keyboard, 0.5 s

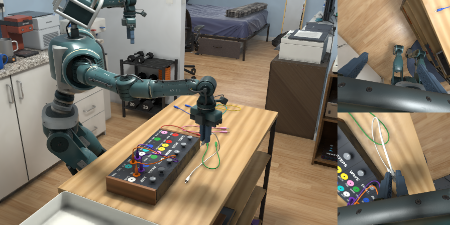R 140 647 1216, 2 100 3, 76 0 -65, 11. L -211 469 2064, 0 100 0, 25 0 -97, 110. Base. Camera 1621, 0 41 91, 100 -1 0

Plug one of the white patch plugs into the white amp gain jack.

R> d18 r128 w24 i15 e22 l21 x11
